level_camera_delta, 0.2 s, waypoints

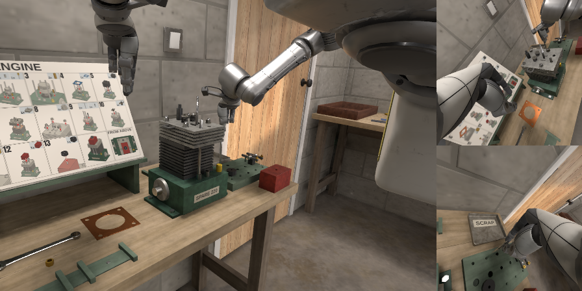R 31 253 1000, -1 100 8, -2 -8 100, 0, tips 17 39 134, 17 61 135, 7 48 68, -11 47 61. L -186 70 610, 0 100 0, 20 0 -98, 11, tips 15 -31 134, 17 -70 136, 6 -47 80, -11 -43 71. Base. Camera 422, 2 29 96, 100 -6 0

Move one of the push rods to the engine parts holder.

R500500500500500500502t500498500i500502500m500500500r500500500 Lt500500501i500500500m500500500r500500500 B500500500
